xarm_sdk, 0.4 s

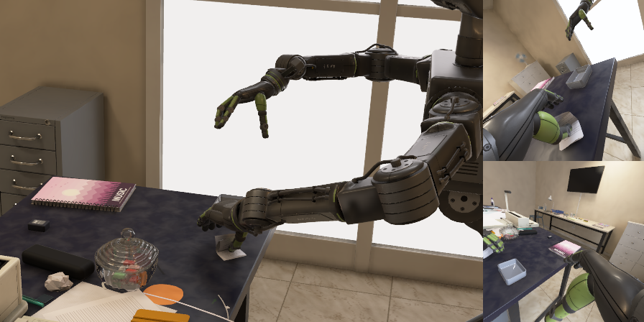R 531 -119 138, 0 55 -83, 88 40 27, 96, tips 15 -12 123, 21 106 124, 4 106 125, -13 107 122, -28 104 102. L 465 278 21, 18 -30 -94, -64 68 -34, 56, tips 15 -34 124, 21 -104 125, 4 -106 127, -13 -103 123, -28 -102 103. Camera 130 1742 756, 20 -92 -35, -97 -23 4
right.set_servo_cartesian([530.6, -119.3, 138.3, 162.3, -28.9, 123.5])
right.set_gripper_position(850)
right.move_thumb(15.0, -12.0, 123.1)
right.move_index(21.1, 105.6, 124.2)
right.move_middle(4.0, 106.3, 125.3)
right.move_ring(-12.5, 106.7, 121.6)
right.move_little(-28.1, 104.4, 102.2)
left.set_servo_cartesian([464.6, 277.6, 20.9, -160.0, -4.1, -138.2])
left.set_gripper_position(499)
left.move_thumb(15.2, -34.0, 123.8)
left.move_index(21.1, -104.3, 124.7)
left.move_middle(4.4, -106.3, 126.7)
left.move_ring(-12.6, -103.5, 123.2)
left.move_little(-27.9, -101.8, 103.3)

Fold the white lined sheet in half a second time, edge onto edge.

right.set_servo_cartesian([530.6, -119.3, 138.4, 162.3, -28.9, 123.5])
left.set_servo_cartesian([459.2, 275.2, 29.8, -164.4, -3.9, -138.6])
left.set_gripper_position(558)
left.move_thumb(15.4, -32.9, 123.7)
left.move_index(21.6, -111.4, 121.6)
left.move_middle(4.4, -112.4, 124.6)
left.move_ring(-13.0, -112.4, 119.8)
left.move_little(-28.9, -107.3, 100.5)
